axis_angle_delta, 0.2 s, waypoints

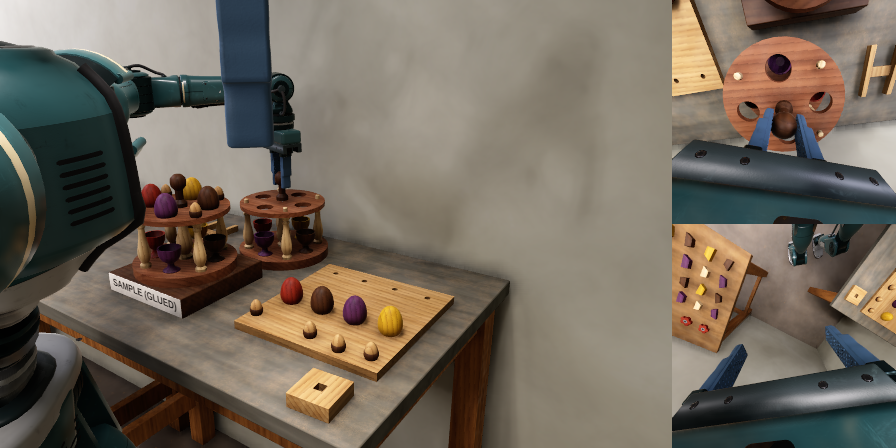R 297 -292 456, 0 0 -100, 0 100 0, 110. L 339 609 177, 0 0 -100, -45 89 0, 30. Base. Camera 303 -603 492, 12 94 -33, 99 -13 -1

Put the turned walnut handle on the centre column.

right position: 0.0 0.0 0.0
left position: 0.0 0.1 -0.2; gripper: 4.5
